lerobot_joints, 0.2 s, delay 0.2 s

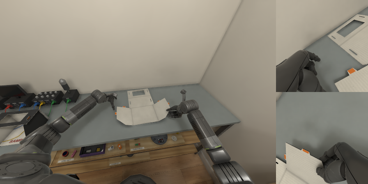R joints 38 15 -33 82 28 -78 106, 583 -80 893, 20 73 -65, 47 -65 -59, 0, tips 16 41 124, 22 54 126, 4 51 125, -13 47 121, -28 49 109. L joints 29 49 -30 89 39 -55 43, 548 364 883, 10 -19 -98, -96 -28 -4, 72, tips 15 12 123, 15 -105 124, 6 -44 74, -10 -40 66, -21 -39 59. Torso joints 364. Base. Camera 77 25 1466, 74 21 -64, 27 -96 0
{"right_j1.pos": 38.3, "right_j2.pos": 14.8, "right_j3.pos": -32.9, "right_j4.pos": 81.5, "right_j5.pos": 28.4, "right_j6.pos": -78.3, "right_j7.pos": 106.0, "right_grip.pos": 0, "right_thumb_x.pos": 16.1, "right_thumb_y.pos": 40.9, "right_thumb_z.pos": 123.6, "right_index_x.pos": 22.1, "right_index_y.pos": 54.4, "right_index_z.pos": 126.1, "right_middle_x.pos": 3.9, "right_middle_y.pos": 50.8, "right_middle_z.pos": 124.7, "right_ring_x.pos": -12.7, "right_ring_y.pos": 47.3, "right_ring_z.pos": 121.3, "right_little_x.pos": -28.0, "right_little_y.pos": 49.0, "right_little_z.pos": 109.2, "left_j1.pos": 28.6, "left_j2.pos": 49.4, "left_j3.pos": -30.3, "left_j4.pos": 89.1, "left_j5.pos": 39.1, "left_j6.pos": -55.4, "left_j7.pos": 42.9, "left_grip.pos": 74, "left_thumb_x.pos": 15.4, "left_thumb_y.pos": 12.0, "left_thumb_z.pos": 123.1, "left_index_x.pos": 15.1, "left_index_y.pos": -105.3, "left_index_z.pos": 123.6, "left_middle_x.pos": 6.2, "left_middle_y.pos": -43.6, "left_middle_z.pos": 73.9, "left_ring_x.pos": -9.6, "left_ring_y.pos": -40.4, "left_ring_z.pos": 65.6, "left_little_x.pos": -21.4, "left_little_y.pos": -39.4, "left_little_z.pos": 59.2, "t1.pos": 363.9, "forward.pos": 0.0, "left.pos": 0.0, "turn_left.pos": 0.0}

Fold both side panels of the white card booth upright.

{"right_j1.pos": 40.6, "right_j2.pos": 12.4, "right_j3.pos": -40.6, "right_j4.pos": 85.8, "right_j5.pos": 14.6, "right_j6.pos": -85.9, "right_j7.pos": 111.6, "right_grip.pos": 0, "right_thumb_x.pos": 16.1, "right_thumb_y.pos": 54.9, "right_thumb_z.pos": 118.6, "right_index_x.pos": 20.1, "right_index_y.pos": 42.4, "right_index_z.pos": 121.1, "right_middle_x.pos": 4.2, "right_middle_y.pos": 47.9, "right_middle_z.pos": 123.4, "right_ring_x.pos": -12.6, "right_ring_y.pos": 46.9, "right_ring_z.pos": 121.1, "right_little_x.pos": -27.7, "right_little_y.pos": 49.7, "right_little_z.pos": 109.2, "left_j1.pos": 28.6, "left_j2.pos": 49.4, "left_j3.pos": -30.3, "left_j4.pos": 89.2, "left_j5.pos": 39.1, "left_j6.pos": -55.4, "left_j7.pos": 42.9, "left_grip.pos": 74, "left_thumb_x.pos": 16.1, "left_thumb_y.pos": 11.4, "left_thumb_z.pos": 123.5, "left_index_x.pos": 14.9, "left_index_y.pos": -105.2, "left_index_z.pos": 124.3, "left_middle_x.pos": 6.2, "left_middle_y.pos": -43.4, "left_middle_z.pos": 73.6, "left_ring_x.pos": -9.6, "left_ring_y.pos": -40.5, "left_ring_z.pos": 65.2, "left_little_x.pos": -20.9, "left_little_y.pos": -39.4, "left_little_z.pos": 58.6, "t1.pos": 363.9, "forward.pos": 0.0, "left.pos": 0.0, "turn_left.pos": 0.0}
